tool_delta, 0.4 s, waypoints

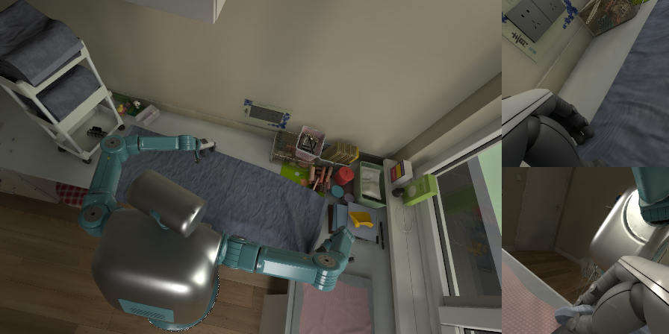R 417 1123 99, -20 83 -52, -93 -33 -16, 0, tips 17 35 125, 21 51 126, 5 46 125. L -58 1150 678, 5 100 5, -72 7 -70, 31, tips 15 -24 124, 21 -69 125, 4 -70 125. Camera 1928, 13 88 46, 99 -15 0

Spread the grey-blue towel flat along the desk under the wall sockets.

R512482511502510473500t501531486i498478489m500492495 L500500503500500500501t500501500i500500500m500500500
